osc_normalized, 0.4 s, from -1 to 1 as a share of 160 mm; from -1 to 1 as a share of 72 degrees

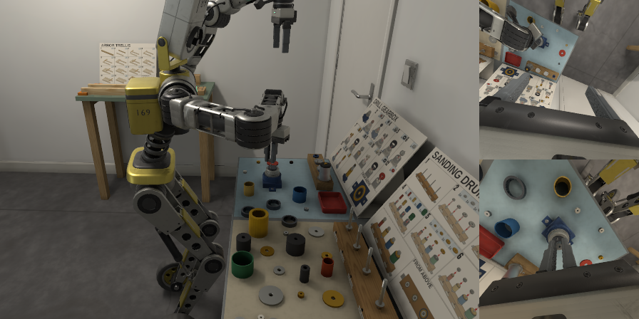R 348 -189 103, 0 0 -100, -77 64 0, 12. L 401 -47 452, 0 0 -100, 0 100 0, 110. Base. Camera 83 -1243 613, 13 89 -43, 99 -15 0

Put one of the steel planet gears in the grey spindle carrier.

[0.004, -0.026, 0.002, 0.006, 0.000, -0.010, 0.99, 0.000, 0.000, 0.000, 0.000, 0.000, 0.000, -1.00, 0.000, 0.000, 0.000]
